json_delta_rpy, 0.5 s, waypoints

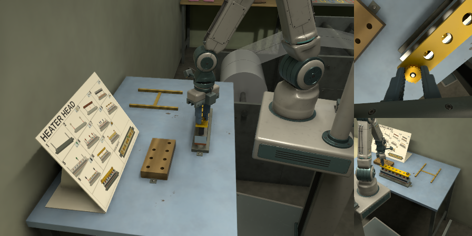R 361 154 135, 1 0 -100, -51 -86 0, 24. Base. Camera 161 1023 702, 27 -80 -54, -95 -32 -1

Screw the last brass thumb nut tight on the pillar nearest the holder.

{"arm": {"position": {"x": 0.7, "y": -0.6, "z": 0.9}, "rotation": {"roll": 0.3, "pitch": 0.3, "yaw": -65.1}, "grip": 0.19}}
